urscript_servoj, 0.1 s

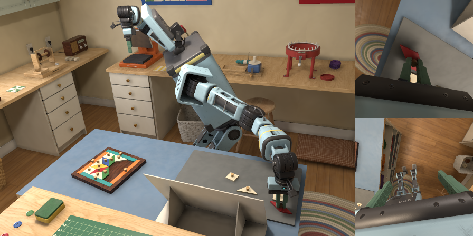R joints 156 38 -81 99 -52 115 -109, 390 -185 447, 0 0 -100, 0 -100 0, 110. L joints -44 45 86 45 -106 87 -14, -163 815 30, 0 0 -100, 97 -25 0, 13. Torso joints 401. Base. Camera 279 1712 971, -6 -87 -48, -99 11 -8
servoj([2.7146, 0.6669, -1.4212, 1.7206, -0.9114, 2.0026, -1.8968]) # right
rq_move(0) # right
servoj([-0.7628, 0.7833, 1.5059, 0.7825, -1.8573, 1.5237, -0.2459]) # left
rq_move(224) # left
set_torso([0.401])
set_base([0.000, 0.000, 0.0000])

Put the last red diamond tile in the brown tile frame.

servoj([-0.7745, 0.7811, 1.5145, 0.7937, -1.8521, 1.5317, -0.2440]) # left
rq_move(254) # left
set_base([0.000, 0.000, 0.0001])
